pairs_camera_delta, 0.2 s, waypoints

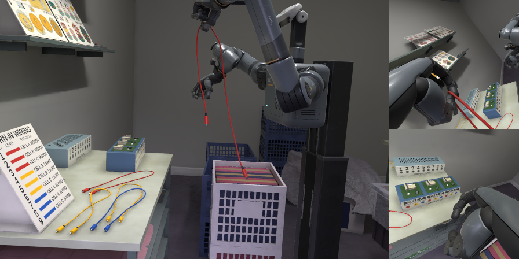R 25 -134 1842, -26 96 -10, -63 -9 77, 10, tips 17 28 108, 26 65 109, 6 43 75, -13 40 67. L 25 -317 1288, -30 73 62, 35 69 -64, 0, tips 14 -44 107, 24 -47 108, 6 -45 63, -14 -43 56. Base. Camera 1307, 4 -99 -16

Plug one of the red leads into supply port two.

R: position x=-5 y=+2 z=-2 rotation rx=+0.1 ry=+0.1 rz=-0.3 grip=+1 thumb thumb_x=+0 thumb_y=-1 thumb_z=+0 index index_x=+0 index_y=+1 index_z=+0 middle middle_x=+0 middle_y=+0 middle_z=+0 ring ring_x=+0 ring_y=+0 ring_z=+0 | L: position x=-7 y=+3 z=-2 rotation rx=+0.0 ry=+0.1 rz=-0.4 thumb thumb_x=+6 thumb_y=-11 thumb_z=-6 index index_x=-1 index_y=+10 index_z=-7 middle middle_x=+0 middle_y=+0 middle_z=+0 ring ring_x=+0 ring_y=+0 ring_z=+0 | base forward=+36 left=+0 turn_left=-0.1
